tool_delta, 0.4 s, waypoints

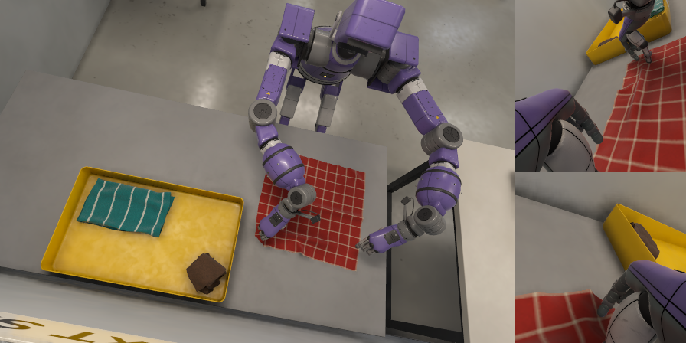R 172 1067 188, 1 100 0, -78 0 -63, 23, tips 15 20 124, 15 72 125, 6 44 74, -10 40 66. L 487 1001 146, -13 99 -6, 90 14 42, 25, tips 15 -19 125, 15 -75 125, 7 -44 75, -10 -40 66. Base. Camera 1882, 11 93 36, 99 -12 0

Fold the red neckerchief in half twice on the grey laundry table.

R500499505501500500477t501519496i502482496m500500495r500500495 L500500501500500500499t500500500i500501500m500500500r500500500 B500500500
